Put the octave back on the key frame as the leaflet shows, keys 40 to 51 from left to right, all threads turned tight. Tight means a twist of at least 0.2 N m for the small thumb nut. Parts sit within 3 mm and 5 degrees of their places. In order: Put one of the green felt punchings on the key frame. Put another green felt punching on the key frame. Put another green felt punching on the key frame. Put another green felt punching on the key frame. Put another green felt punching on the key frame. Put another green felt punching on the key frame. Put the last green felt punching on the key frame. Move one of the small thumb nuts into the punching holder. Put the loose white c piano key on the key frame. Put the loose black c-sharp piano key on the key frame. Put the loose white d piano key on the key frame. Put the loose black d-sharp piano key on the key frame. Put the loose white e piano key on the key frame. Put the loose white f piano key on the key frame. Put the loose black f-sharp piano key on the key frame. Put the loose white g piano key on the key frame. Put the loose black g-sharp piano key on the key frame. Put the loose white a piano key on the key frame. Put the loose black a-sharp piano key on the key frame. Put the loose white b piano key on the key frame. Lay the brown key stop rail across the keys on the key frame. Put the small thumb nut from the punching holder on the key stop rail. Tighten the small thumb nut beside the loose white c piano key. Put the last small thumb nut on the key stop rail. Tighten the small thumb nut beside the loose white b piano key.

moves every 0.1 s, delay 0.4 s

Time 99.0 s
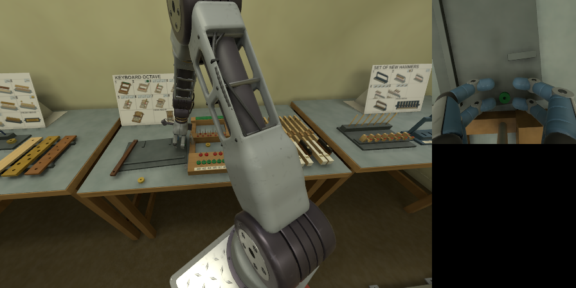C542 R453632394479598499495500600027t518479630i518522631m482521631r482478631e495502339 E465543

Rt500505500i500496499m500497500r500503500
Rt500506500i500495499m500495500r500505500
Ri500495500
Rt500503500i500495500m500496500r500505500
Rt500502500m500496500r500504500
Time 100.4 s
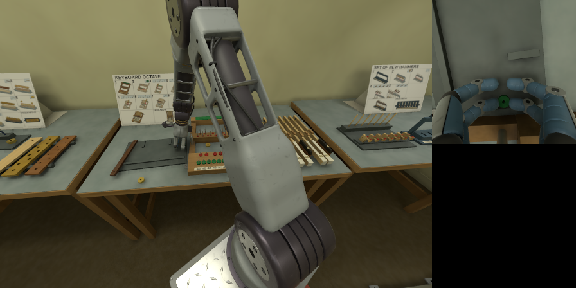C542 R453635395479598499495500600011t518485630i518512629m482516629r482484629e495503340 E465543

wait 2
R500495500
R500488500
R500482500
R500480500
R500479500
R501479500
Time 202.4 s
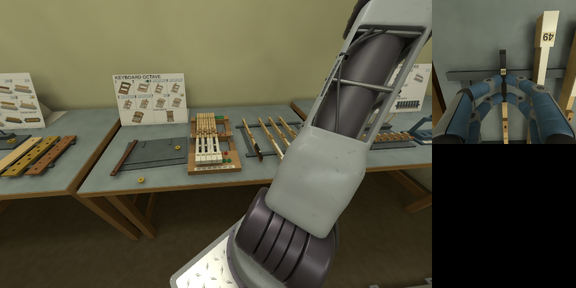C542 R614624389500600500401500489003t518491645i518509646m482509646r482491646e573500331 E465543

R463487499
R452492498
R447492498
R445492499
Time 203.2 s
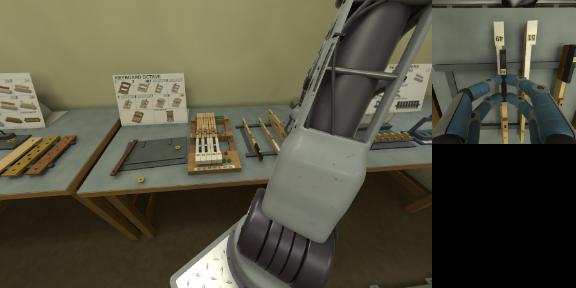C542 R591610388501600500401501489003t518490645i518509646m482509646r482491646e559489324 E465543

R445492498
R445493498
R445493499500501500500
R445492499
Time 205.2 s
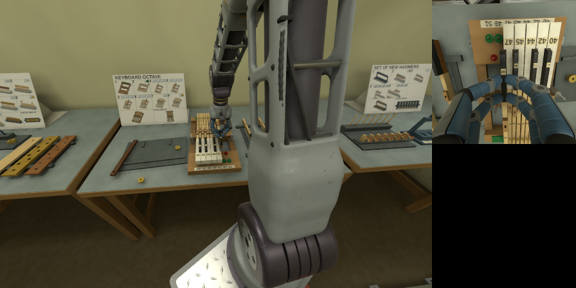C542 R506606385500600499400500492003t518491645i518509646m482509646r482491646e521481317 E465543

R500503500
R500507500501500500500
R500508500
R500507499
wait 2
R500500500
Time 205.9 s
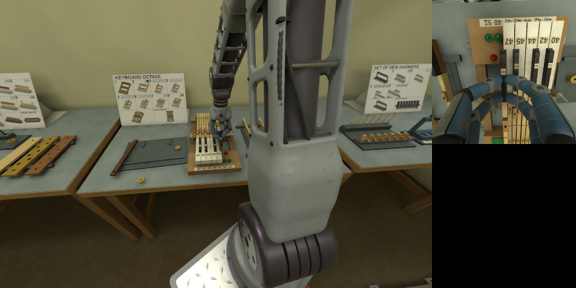C542 R506608385500600500400500492003t518491645i518509646m482509646r482491646e520481318 E465543

hold
R500501500
R500505499
R500509499
R500511500
R500512500499500500500t500518490i499472483m499471483r499530482
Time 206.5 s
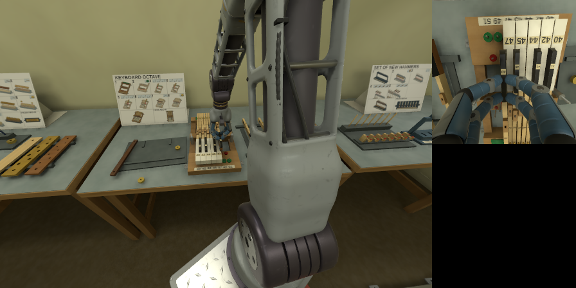C542 R506609385500600500400500492003t518490645i518509646m482509646r482491646e520482319 E465543

R500511500t500506498i500489496m500489496r500511496
R500508500t500499500i500500501m500500501r500500501
R500504499i500501500m500501500r500499500
Rt500500499
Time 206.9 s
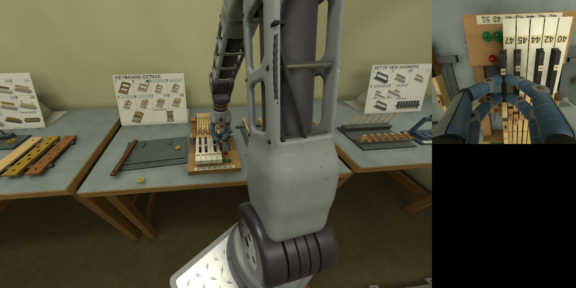C542 R506613385500600500400500492003t518491645i518509646m482509646r482491646e520483321 E465543

Rt500500499i500500499m500501499r500500499
Rt500498499i500502499m500503499r500498499
Rt500497499i500503499r500498499
Rt500498500m500504500r500498499
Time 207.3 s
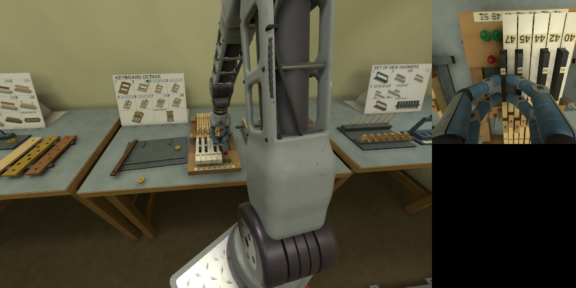C542 R506616385500600499400500492007t518488646i518511647m482511647r482488648e519484324 E465543

Rr500499500
Rt500502500m500504501
Rt500502500m500504501
hold
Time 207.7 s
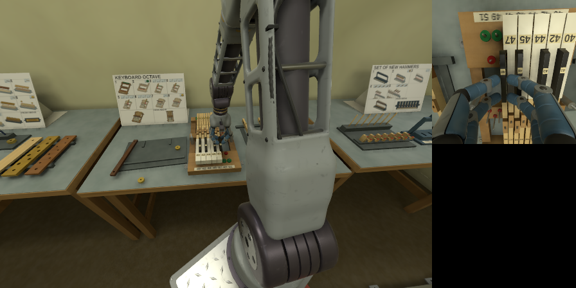C542 R506616385500600499400500492011t518486645i518513646m482512645r482487646e519484324 E465543

R500499500i500500501m500505502
R500493500
R501486501
R507479504m500501501
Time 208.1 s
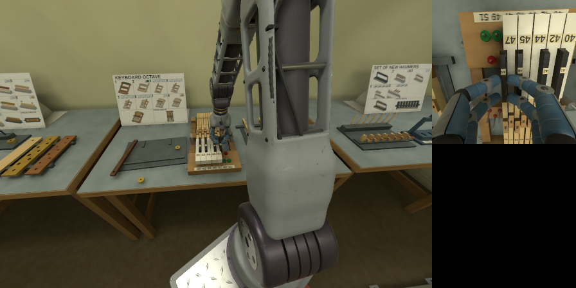C542 R506616385500600499400500492011t518487645i518514645m482513645r482486646e519484324 E465543

R517478508t500498501i500501500m500499500r500498500
R531486513i500502500
R543497518t500497501
R551503521500499500500
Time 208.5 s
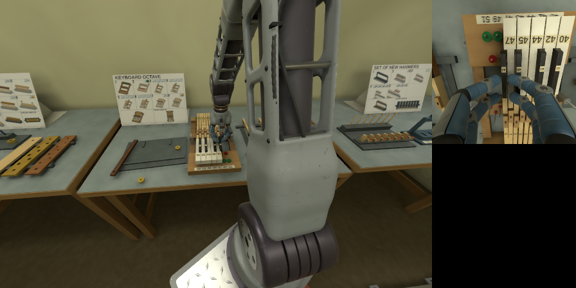C542 R506612386500600499400500492011t518487645i518514646m482517647r482486646e520483322 E465543

R554504522
R556505523m500500499
R555505523m500500499
R555505523500499499500m500501500
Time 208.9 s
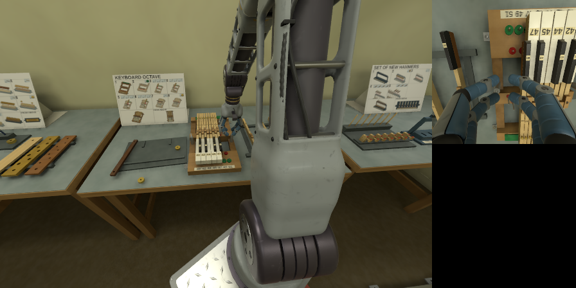C542 R521608392500600499400500492015t518485646i518516646m482516647r482484646e525483321 E465543

R555505523
R555505523
R555505523
R555505523501499500500
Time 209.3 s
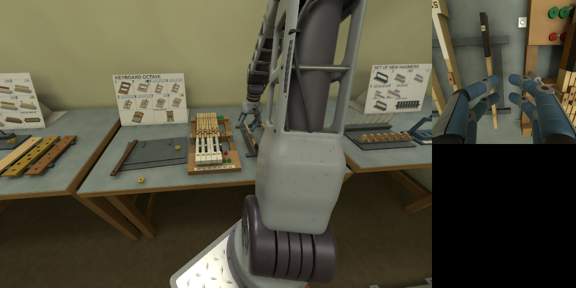C542 R544609401499600499400499491016t518484646i518516646m482516646r482484646e535487329 E465543

R554505523
R551504521
R546506519
R535512514
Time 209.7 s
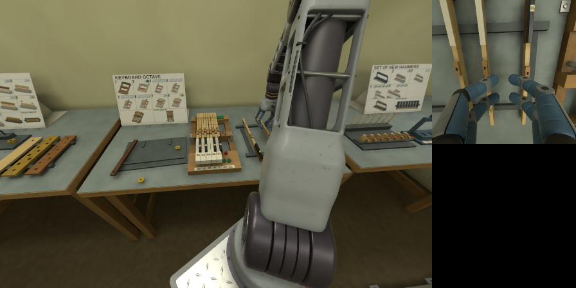C542 R568611411500600499401499490016t518484646i518516646m482517646r482484646e547494337 E465543

R523519510
R511518505
R503513502
R500507500
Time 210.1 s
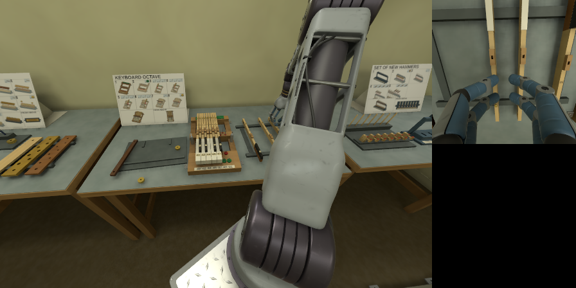C542 R590615420499600499401499489016t518484646i518516646m482517646r482484646e560505345 E465543

hold
hold
hold
hold
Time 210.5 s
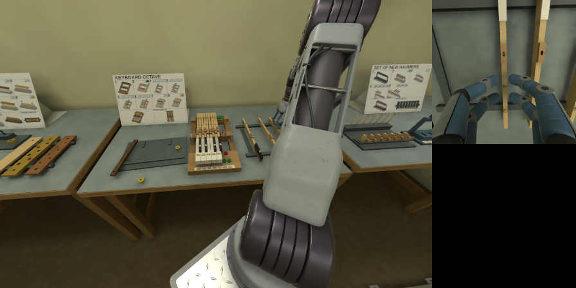C542 R593620422499600500401499489016t518484646i518516646m482517646r482484646e562509348 E465543

R499504500
R499509500
R499513501
R500513501t500501500i500499500m500499500r500501500
R500512501t500504500i500496500m500495500r500504500
R500509500
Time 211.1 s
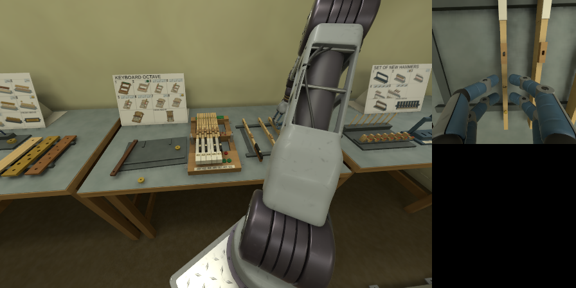C542 R593621422500600500401500489016t518484646i518516646m482517646r482484646e562509348 E465543

Rt500504500i500496500m500495500r500504500
Rt500501500i500497499m500497499r500503499
Rt500511495i500483492m500483492r500517492
Rt500520489i500470482m500470482r500529483
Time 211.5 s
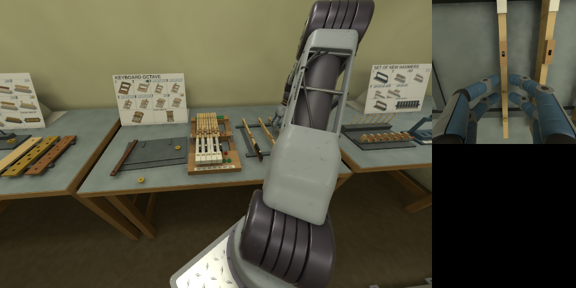C542 R593626422500600500401500489014t518485646i518515646m482516647r482485646e563512350 E465543

Rt500523486i500467479m500467479r500533479
Rt500523487
Rt500523487i500467479m500467479r500533479
hold
R500499501
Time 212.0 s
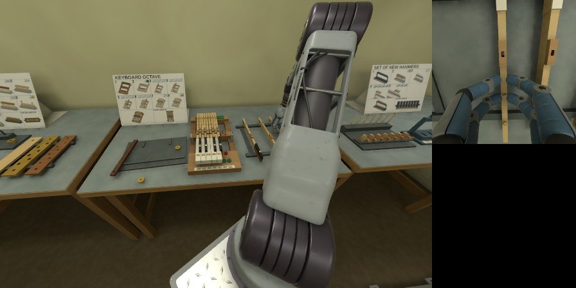C542 R593627422500600500401500489005t518489645i518511645m482511645r482489645e563512350 E465543

R500492501
R499483500
R496474500
R491472500
R477478500
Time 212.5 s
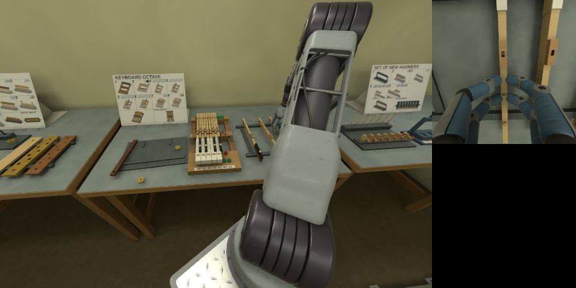C542 R593627422500600500401500489004t518490645i518510645m482510645r482490645e563513350 E465543

R462486500
R450490500
R446491499
R444491499
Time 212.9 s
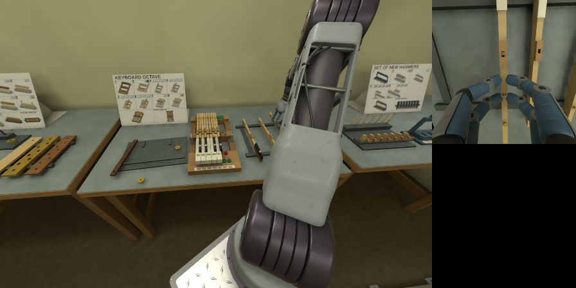C542 R590617422500600500401500489004t518490645i518510645m482510645r482490645e559506347 E465543

R444491499499501500500
R444491499
R445491500
R445491500
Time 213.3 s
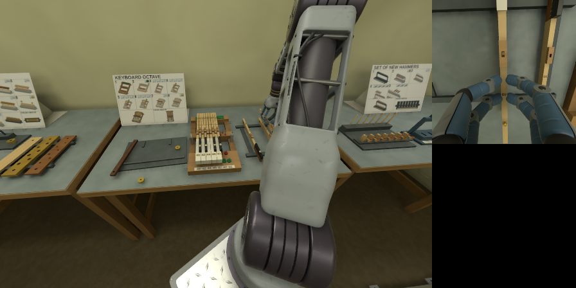C542 R572613422500600500401500489004t518490645i518510645m482510645r482490645e550502345 E465543

R444491499500501500500
R444491499
R445491500
R447492500
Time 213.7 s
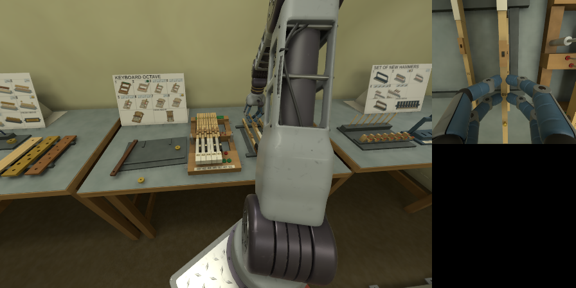C542 R548609422500600499401500490004t518490645i518510645m482510645r482490645e538498343 E465543

R450493499
R461502499499501501500
R474511500
R487516501
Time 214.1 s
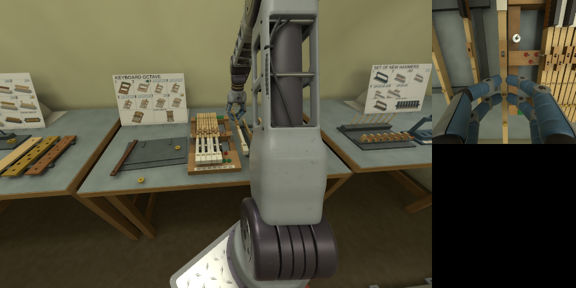C542 R524606422501600500400501491004t518490645i518510645m482510645r482490645e527496341 E465543

R495514500
hold
R500502500
hold
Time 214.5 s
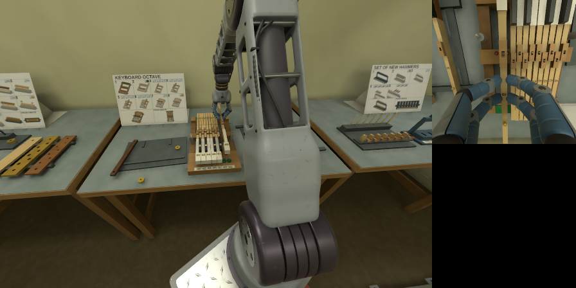C542 R507606421500600499400500492004t518490645i518510645m482510645r482490645e520497342 E465543

hold
hold
R501504500500499500500
R501507501499499500500
R500509501
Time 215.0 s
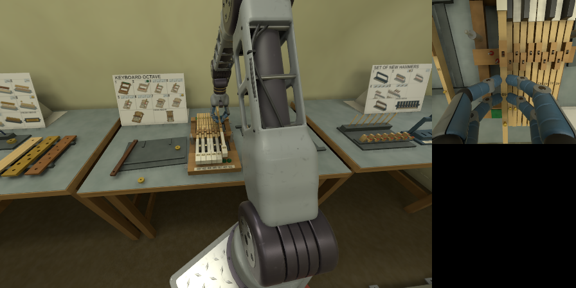C542 R506610421500600499400500492004t518490645i518510645m482510645r482490645e519498343 E465543

R500507500
hold
hold
R500500500
hold
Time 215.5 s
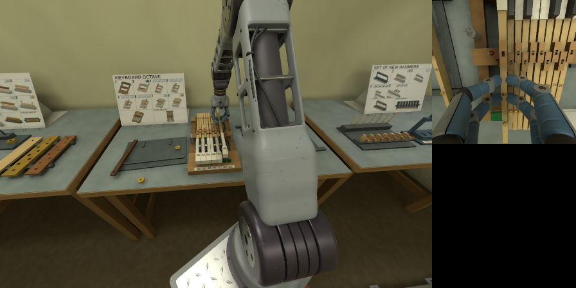C542 R506613422500600498400500491004t518490645i518510645m482510645r482490645e519500345 E465543

hold
R500501499502500500500
R500502498503500500500
R500502498504500500500
R500503499504500500500t500518490i500473485m500474485r500525486
R500504499503500501500t500506497i500490496m500490496r500509496
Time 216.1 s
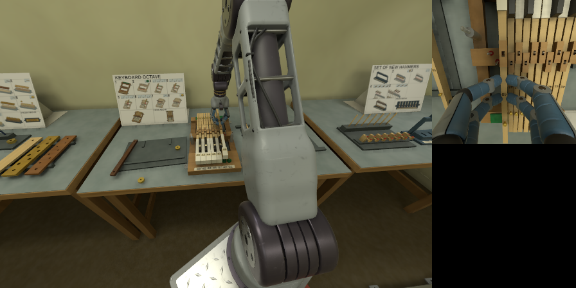C542 R506614422500600498400500491004t518490645i518510645m482510645r482490645e519500345 E465543

R500504499503500501500t500499500i500500501m500500501r500500501
Ri500501500m500501500r500499500
hold
Rt500500499i500501499m500501499r500500499
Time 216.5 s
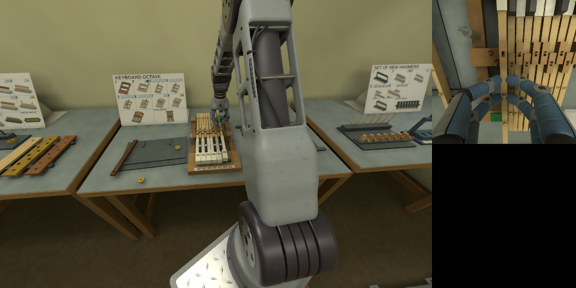C542 R506615421500600504400500491004t518490645i518511645m482510645r482490645e519498343 E465543

Rt500498499i500502499m500502499r500499499
Rr500498499
Rt500498500i500502500
Rt500500501r500499500
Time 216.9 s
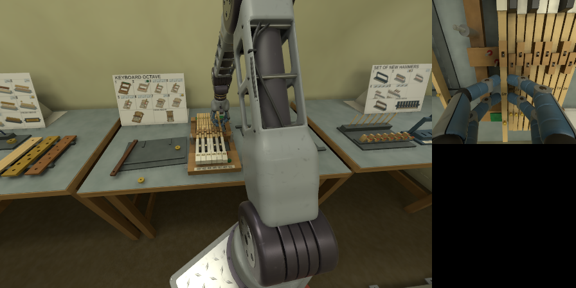C542 R506616421499600506400499491009t518488645i518512646m482512646r482487646e519498343 E465543

hold
Ri500502500
Ri500502501
R500499500i500502501
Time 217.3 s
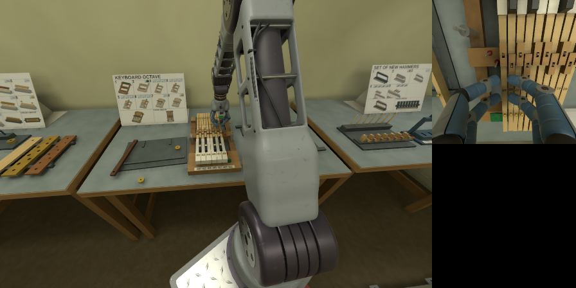C542 R506616421499600506400499491012t518486645i518514645m482514645r482486645e519498343 E465543

R500493500
R501484499
R507475495t500498500m500502501r500499501
R515472488499499500500t500497501i500501501m500502502r500498502
R527482478
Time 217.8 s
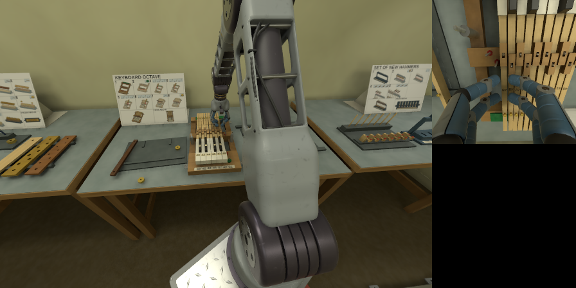C542 R506615421499600506400499491013t518486645i518515645m482514645r482485645e519498342 E465543

R537498469498500499500m500501501
R544508464498500499500
R547512462498499500500
R548513460498499500500
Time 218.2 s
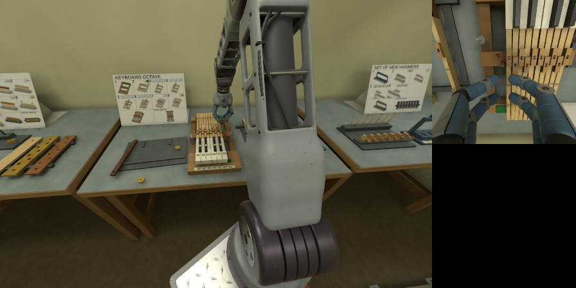C542 R510605417499600506400499490016t518484646i518516646m482516646r482484646e521493337 E465543

R547514461498500499500
R546513462498500499500
R543512464498499499500
R535511471498499499500
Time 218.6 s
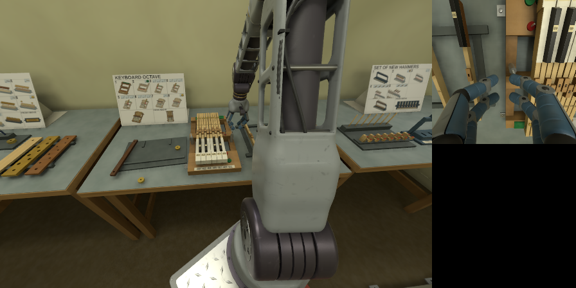C542 R529609402499600504401499490017t518483646i518517646m482517647r482483647e529487329 E465543

R525511479
R514512488
R505511495
R500508499
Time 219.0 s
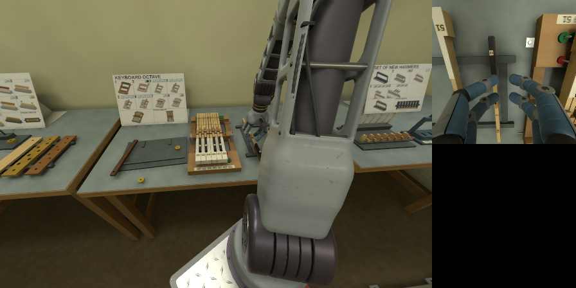C542 R548614386500600501401500489017t518483646i518517646m482517647r482483647e537483323 E465543

hold
R500500501
hold
hold
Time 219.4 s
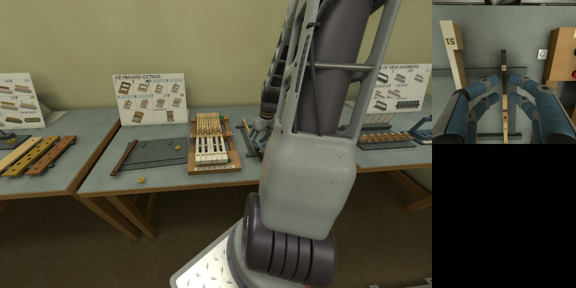C542 R553619382500600500401500489017t518483646i518517646m482517647r482483647e541484323 E465543

hold
R500505500
R500511500t500501500i500499500m500498500r500502500
R500513500t500505500i500495500m500495500r500505500
R500510500501500500500m500495500r500505500
R500506500t500505500i500495500m500494500r500505500
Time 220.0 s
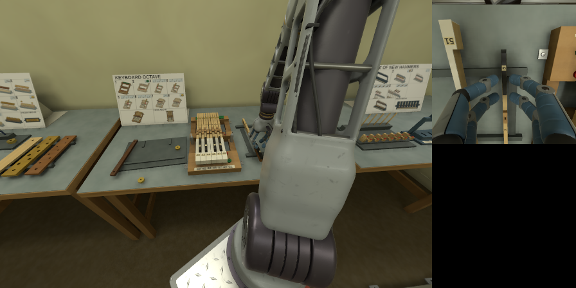C542 R553619382500600500401500489017t518483646i518517646m482517647r482483647e541484323 E465543

Rt500505500i500495500m500494500r500505500
Rt500505500i500495500m500499500r500505500
Rt500505498i500492497m500491496r500508497
Rt500515492i500477488m500476487r500522488
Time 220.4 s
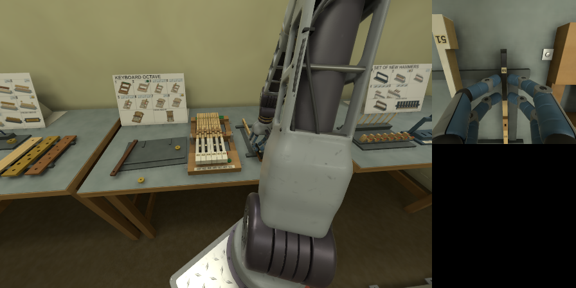C542 R553624382500600501401500489009t518488646i518513647m482513647r482487647e542486327 E465543

Rt500523485i500465477m500463476r500534477
Rt500525484i500463475m500462474r500536475
hold
R500498500
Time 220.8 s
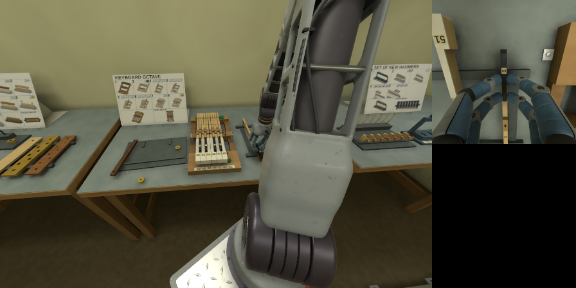C542 R553624382500600501401500489004t518490647i518511647m482511647r482490647e542486327 E465543

R500493500t500524486
R500485500
R498475501
R493468501
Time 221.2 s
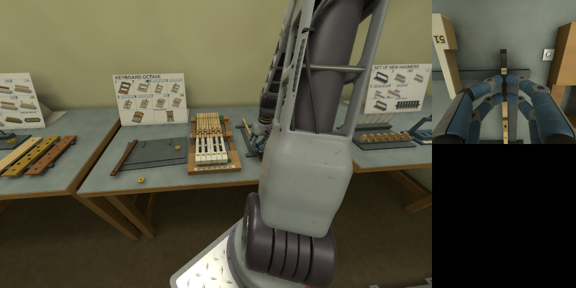C542 R553624382500600501401500489003t518491645i518510646m482510646r482491646e542486327 E465543

R480471503
R467477504500501500500
R458480505
R454478505
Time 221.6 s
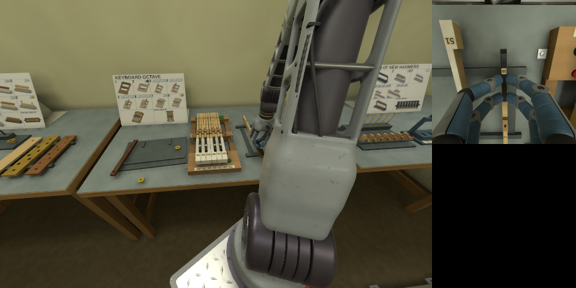C542 R553617382500600501401500489003t518491645i518510646m482510646r482491646e541484323 E465543

R452479506499501500500
R452480506
R456485505
R463491504
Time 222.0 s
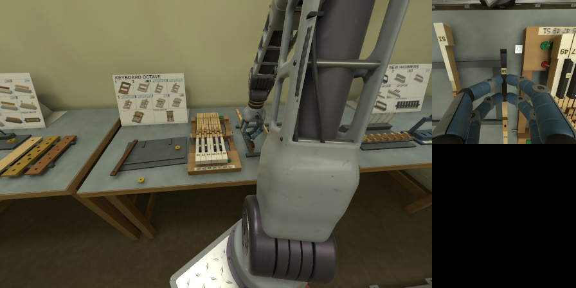C542 R538606384501600501401501490003t518491645i518510646m482510646r482491646e534480315 E465543

R474506503
R483518501
R492520500
R498513500
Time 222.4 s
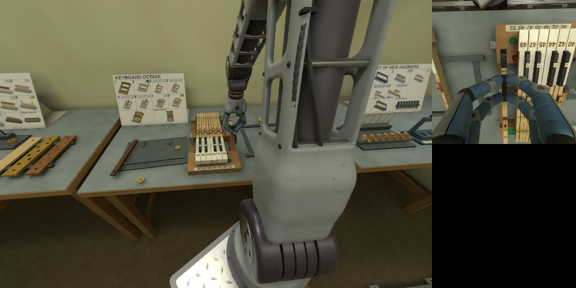C542 R519599386501600500400501490003t518491645i518510646m482510646r482491646e527478312 E465543

R500507501
R500502500
hold
R501499500501501500500
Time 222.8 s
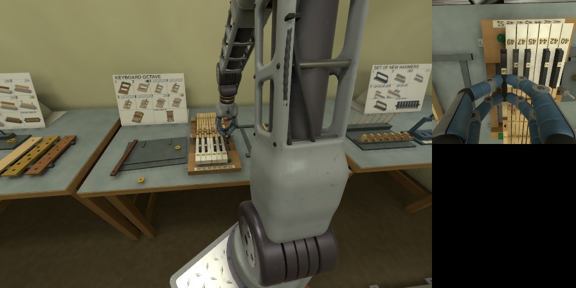C542 R512605386501600500400501491003t518491645i518510646m482510646r482491646e523480316 E465543

hold
R500500500
hold
hold
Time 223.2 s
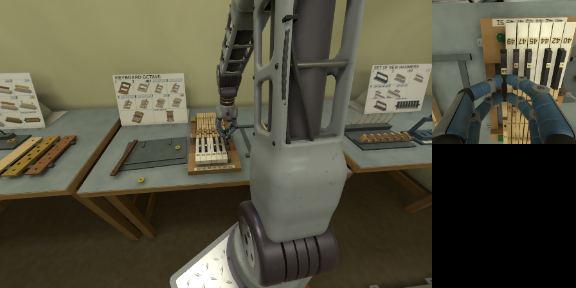C542 R512606386501600500400501491003t518491645i518510646m482510646r482491646e523481317 E465543

R500503500
R499507500501500500500
R499509499
R500507499
R500504500
hold
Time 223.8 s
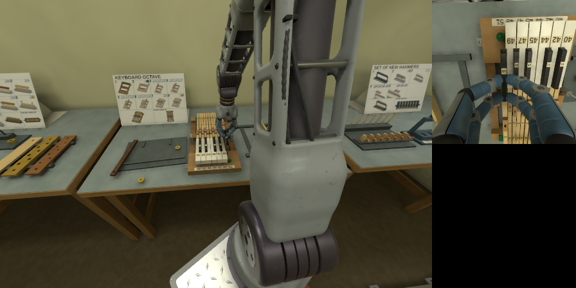C542 R513607386501600500400501491003t518491645i518510646m482510646r482491646e523481318 E465543

hold
R500500500
R500501500i500463475r500535477
R500505500
